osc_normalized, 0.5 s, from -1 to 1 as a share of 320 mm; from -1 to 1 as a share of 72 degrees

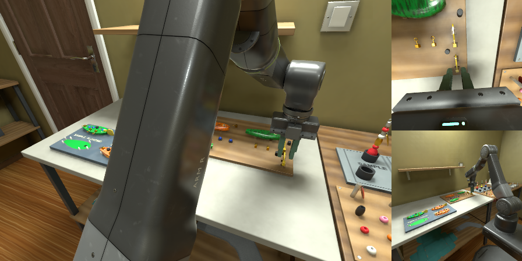R 573 -189 59, 0 -1 -100, -1 -100 1, 20. Base. Camera 67 -121 421, 78 34 -53, 38 -93 -3

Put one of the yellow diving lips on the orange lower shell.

[-0.002, -0.002, -0.057, 0.000, 0.000, -0.007, 0.64, 0.000, 0.000, 0.000]
